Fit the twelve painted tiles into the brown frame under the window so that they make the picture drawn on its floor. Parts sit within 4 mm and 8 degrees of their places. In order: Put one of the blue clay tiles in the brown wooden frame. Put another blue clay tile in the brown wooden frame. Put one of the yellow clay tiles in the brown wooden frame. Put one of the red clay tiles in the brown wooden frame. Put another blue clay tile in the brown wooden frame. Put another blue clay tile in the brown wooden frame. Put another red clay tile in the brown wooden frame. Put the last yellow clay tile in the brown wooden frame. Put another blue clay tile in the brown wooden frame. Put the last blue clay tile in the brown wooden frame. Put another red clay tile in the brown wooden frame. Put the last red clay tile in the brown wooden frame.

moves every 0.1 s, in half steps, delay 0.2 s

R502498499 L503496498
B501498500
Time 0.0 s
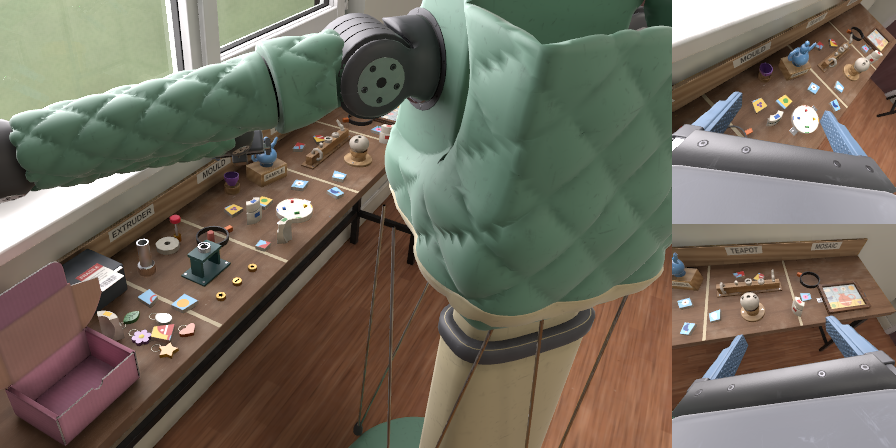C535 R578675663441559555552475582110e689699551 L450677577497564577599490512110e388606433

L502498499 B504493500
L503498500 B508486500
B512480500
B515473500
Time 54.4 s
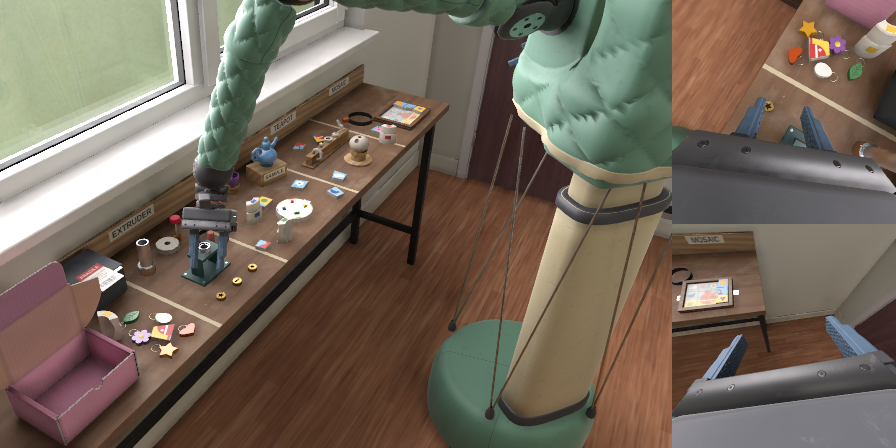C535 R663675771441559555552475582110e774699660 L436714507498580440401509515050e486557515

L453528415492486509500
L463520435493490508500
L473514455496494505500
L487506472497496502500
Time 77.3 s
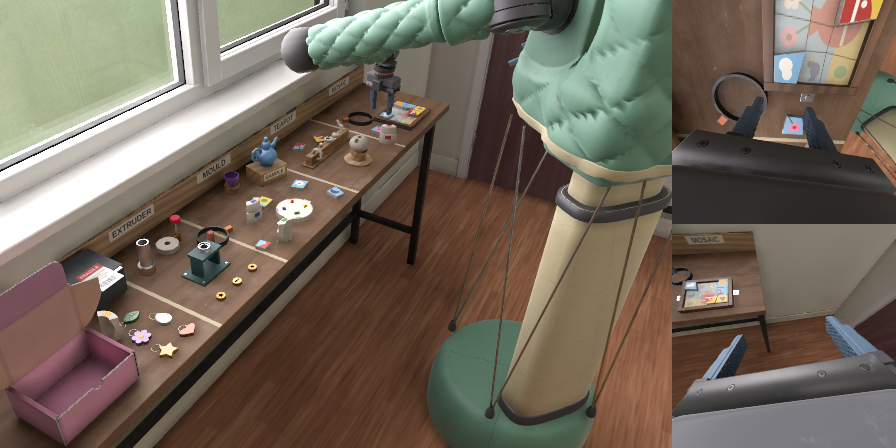C535 R663675772440559555552475582110e774699659 L546719739501600501578500437056e483631633

L446470405502524499500
L444472402500526500500
L446474405500528500500e471454412
L445476404500530500500
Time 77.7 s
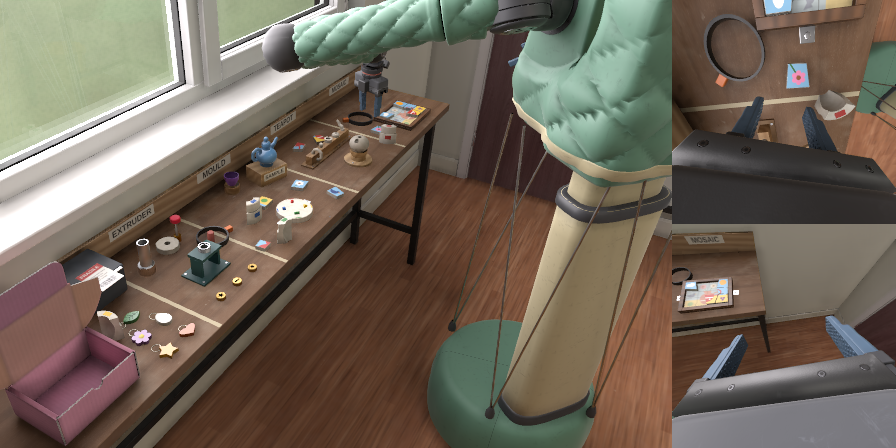C535 R663675772441559555552475582110e774699659 L534713720503600502566500425056e473623613

L445478401500530500500
L447484400498530501500
L445488401498530501500
L444494399500530503500
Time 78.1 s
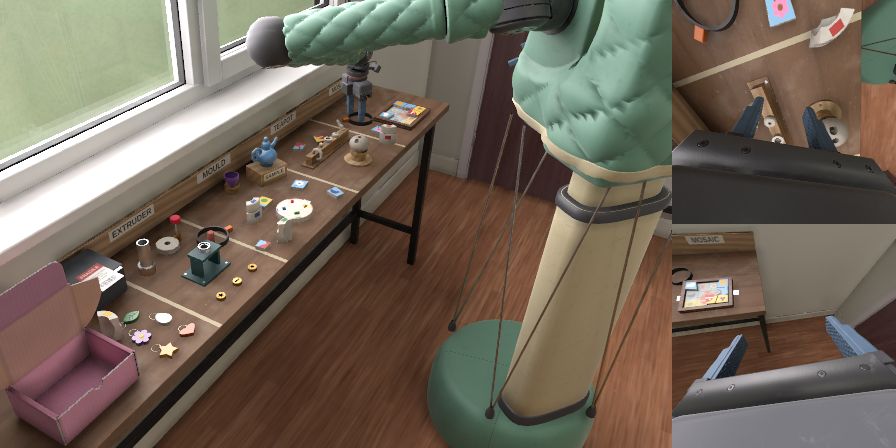C535 R663675771441559555552475582110e774699660 L520708698503600502546500411056e467611586

L448498401500530503500
L447504400500530503500
L448508401500528503500
L448514401500528503500
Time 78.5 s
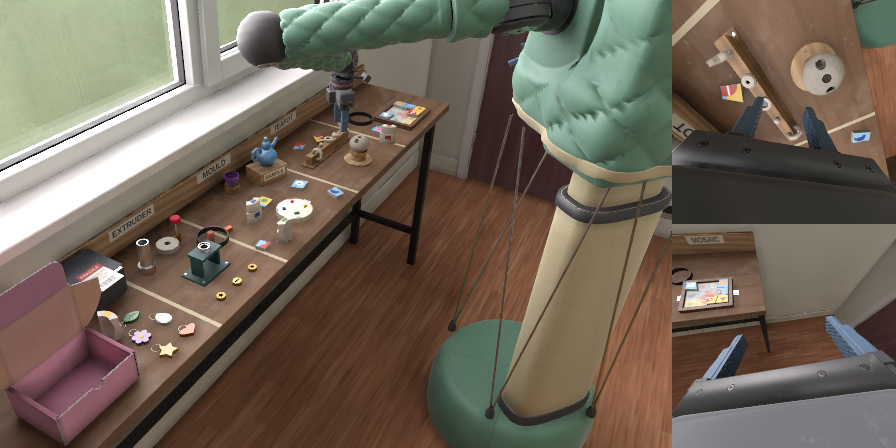C535 R663675771441559555552475582110e774699660 L508707677501600501525501403056e467602564

L448522401500526500500
L449528403500524500500
L452532406500524503500
L456534413500522503500
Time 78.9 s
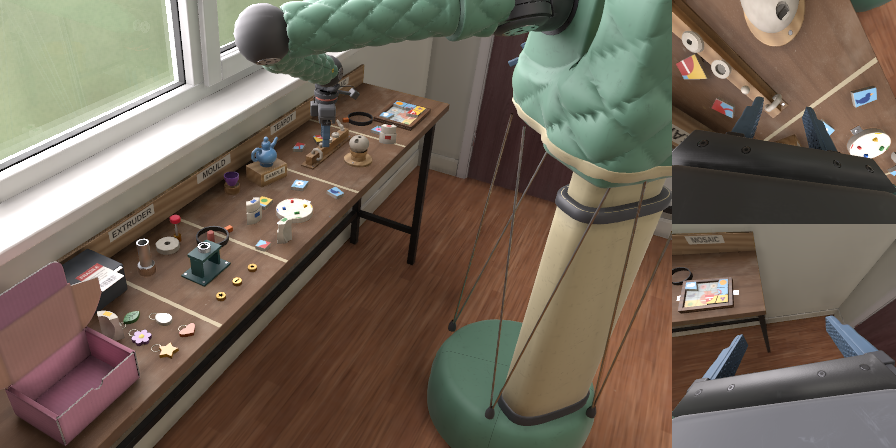C535 R663675771441559555552475582110e774699660 L498711659501600501507501400056e469595551

L461536422498518501500
L464534432497516500500
L472530443497512500500
L480524457500508500500
